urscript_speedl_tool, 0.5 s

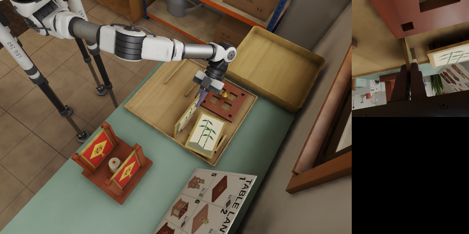R 115 814 472, -44 64 -63, 82 0 -57, 4. Base. Camera 875, 4 89 45, 100 -4 0

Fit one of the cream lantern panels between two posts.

speedl(in_tool([-0.110, -0.006, -0.055, -0.01, 0.10, 0.14]), a=5)
rq_move(255)
set_base([0.000, 0.000, 0.000])
